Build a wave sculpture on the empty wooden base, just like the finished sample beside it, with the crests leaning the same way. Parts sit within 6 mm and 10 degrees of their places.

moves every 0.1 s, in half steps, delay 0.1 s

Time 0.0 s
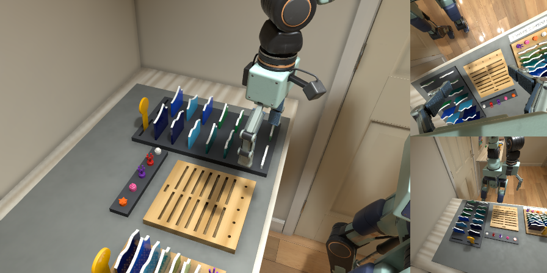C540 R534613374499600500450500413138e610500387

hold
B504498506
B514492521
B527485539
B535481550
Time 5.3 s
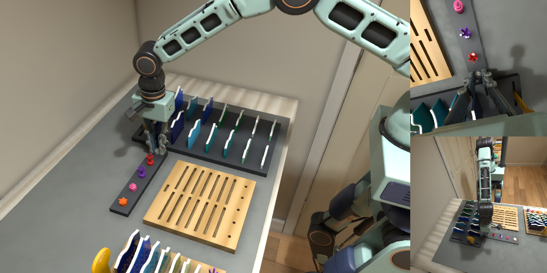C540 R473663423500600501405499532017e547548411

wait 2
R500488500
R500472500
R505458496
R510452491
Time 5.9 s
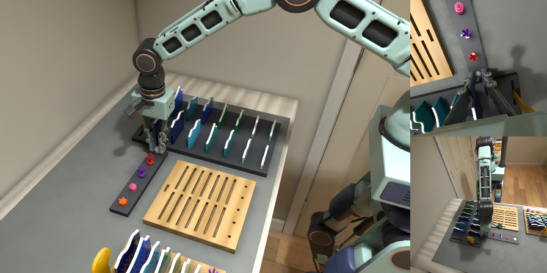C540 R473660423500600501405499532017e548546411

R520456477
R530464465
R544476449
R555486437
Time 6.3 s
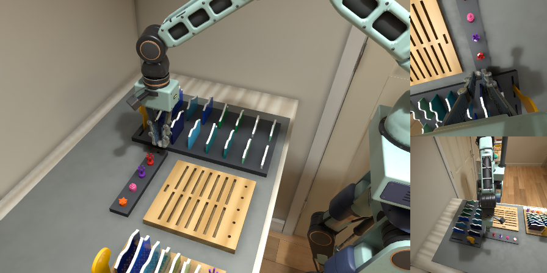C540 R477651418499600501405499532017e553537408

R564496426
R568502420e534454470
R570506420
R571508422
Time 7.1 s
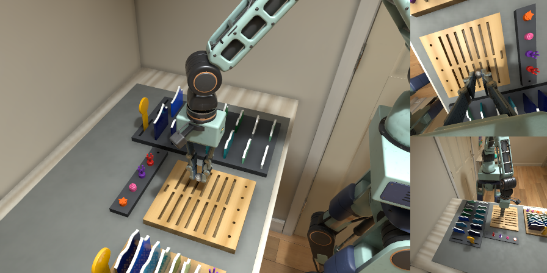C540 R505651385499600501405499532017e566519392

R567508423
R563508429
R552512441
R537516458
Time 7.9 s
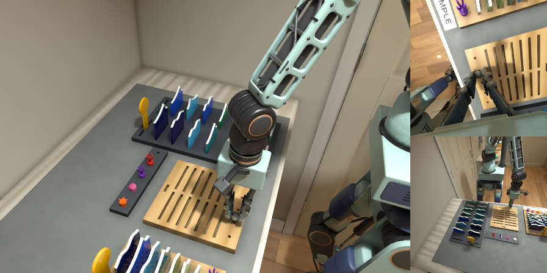C540 R525657362500600500405500532017e572515378

hold
hold
R498504501
R497508499
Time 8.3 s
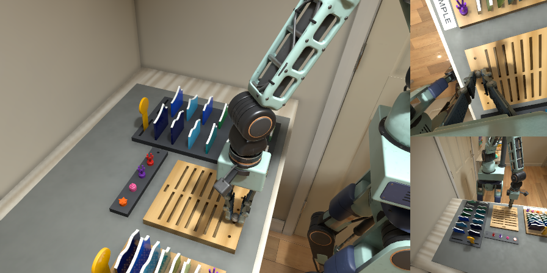C540 R525658362500600500405500532017e572515378

R498510501
R500512500
R500516500
R500516500
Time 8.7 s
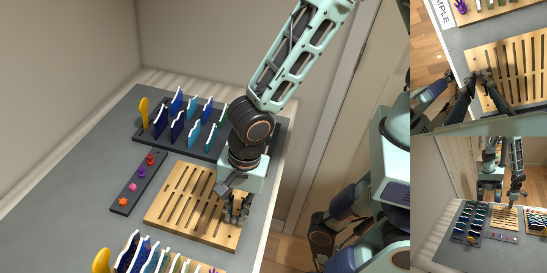C540 R525660362500600500405500532017e570517378

R500518500
R500520500
R502518499500500500500
hold
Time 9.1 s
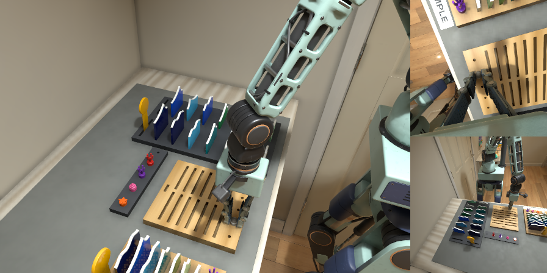C540 R525662362499600500405499532017e569518377

hold
R503508501
R503502501500500500510
R502500499500500500509
R500500500
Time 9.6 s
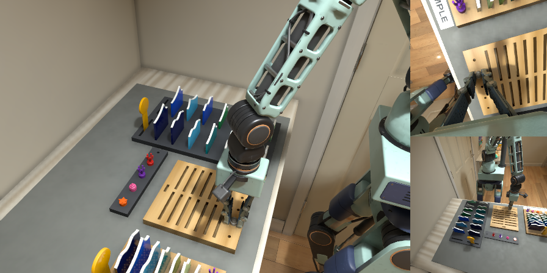C540 R525662362499600500405499532020e569518377

hold
R500498500
R500486500e505492509
R500472500e515484512
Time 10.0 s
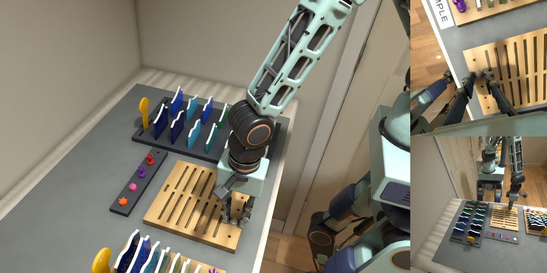C540 R525662362499600500405499532026e569518377

R498456501e525478513
R496446501
R487448511
R475458521500500500504
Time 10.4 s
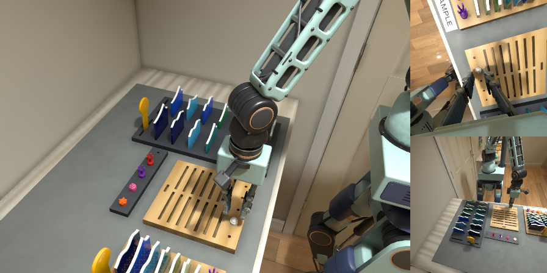C540 R524652363499600500405499532026e574513380

R461470534
R446478545
R436492555
R426500562
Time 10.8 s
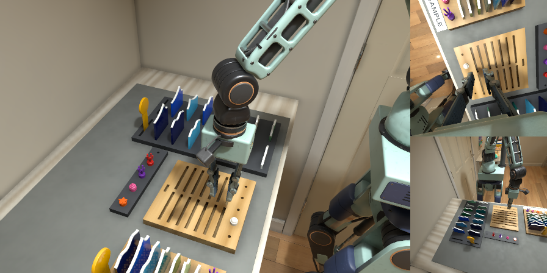C540 R515645371499600500405499532027e575512385

R425506565
R421510566
R421512566
R421510566
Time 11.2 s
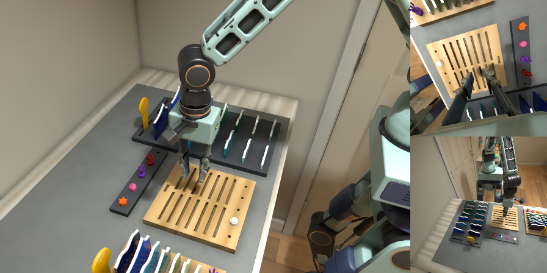C540 R498647385499600500405499532030e566519391

R421510568e456548538
R420510569e456554540
R423510566
R427510560
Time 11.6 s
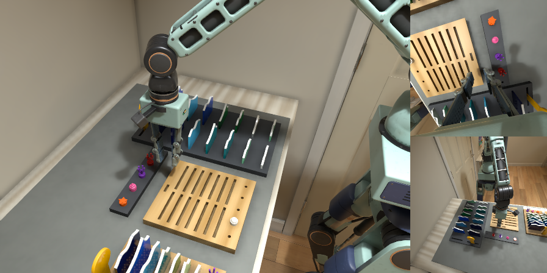C540 R481649401500600500405500532030e556530399

R439512552
R454518539
R475518521
R490518508
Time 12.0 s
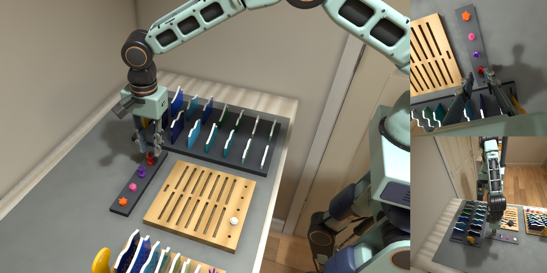C540 R470652411500600500405500532030e549542404

R498510501
R500504500
hold
hold
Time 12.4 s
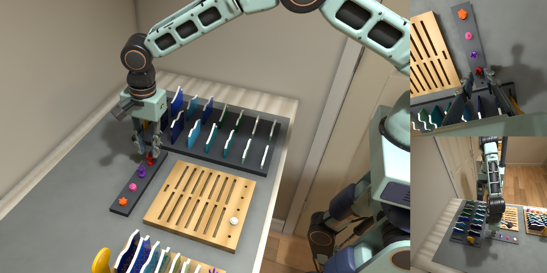C540 R469654411499600500405499532030e548544405

R499510498
R500522500
R500532500
R500534500
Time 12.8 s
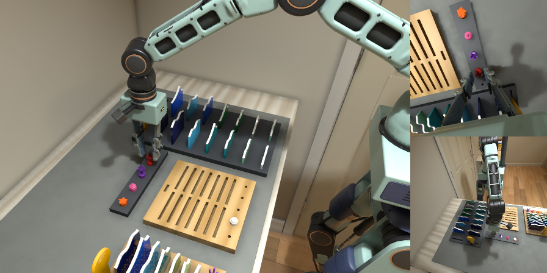C540 R469657411499600500405499532030e547546405

R500530500
R500524500
R500514500
hold
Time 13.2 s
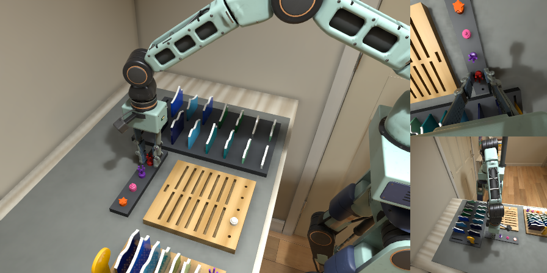C540 R469663411499600500405499532030e545549405

hold
R500498500500500500470
hold
R500500500
hold
